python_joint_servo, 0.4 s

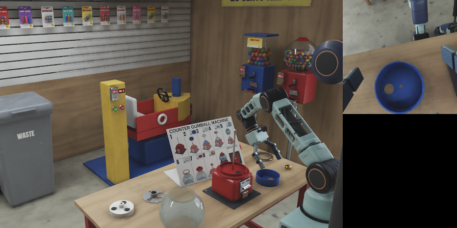R joints 14 52 -17 74 -6 92 -30, 404 -250 859, -65 -2 -76, -4 100 1, 138. Torso joints 264. Base. Camera -409 1074 1604, 73 -61 -31, -64 -77 0
arm.servo_j([0.238, 0.903, -0.300, 1.288, -0.103, 1.603, -0.518])
arm.gripper.move(0.138)
torso.move(0.264)
base.move(0.000, 0.000, 0.000)

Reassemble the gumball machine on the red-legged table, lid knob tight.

arm.servo_j([0.274, 1.088, -0.292, 1.014, -0.111, 1.727, -0.537])
